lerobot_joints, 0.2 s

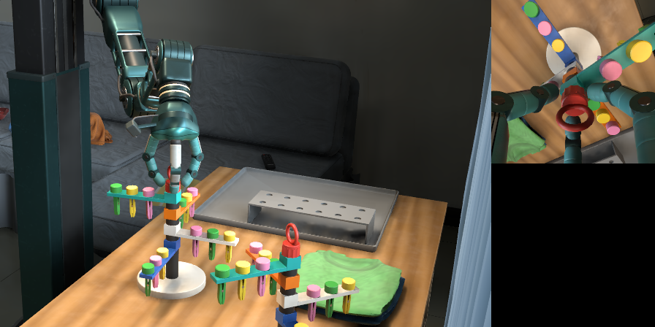R joints 49 50 78 -9 -89 -169, 445 -452 223, 0 -1 -100, -46 89 0, 36, tips 0 -26 152, 23 13 152, -23 13 152. Torso joints 618. Base. Camera 965 -1640 702, -28 90 -32, 95 31 5
{"j1.pos": 49.2, "j2.pos": 49.9, "j3.pos": 78.1, "j4.pos": -9.0, "j5.pos": -88.7, "j6.pos": -169.4, "grip.pos": 24, "thumb_x.pos": 0.0, "thumb_y.pos": -26.0, "thumb_z.pos": 151.8, "index_x.pos": 22.7, "index_y.pos": 13.1, "index_z.pos": 152.0, "middle_x.pos": -22.8, "middle_y.pos": 13.2, "middle_z.pos": 152.2, "t1.pos": 618.0, "forward.pos": 0.0, "left.pos": 0.0, "turn_left.pos": 0.0}

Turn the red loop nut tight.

{"j1.pos": 49.3, "j2.pos": 49.9, "j3.pos": 78.2, "j4.pos": -9.0, "j5.pos": -88.8, "j6.pos": -169.2, "grip.pos": 23, "thumb_x.pos": 0.0, "thumb_y.pos": -25.6, "thumb_z.pos": 152.0, "index_x.pos": 20.7, "index_y.pos": 12.1, "index_z.pos": 152.0, "middle_x.pos": -21.0, "middle_y.pos": 12.3, "middle_z.pos": 152.2, "t1.pos": 618.0, "forward.pos": 0.0, "left.pos": 0.0, "turn_left.pos": 0.0}
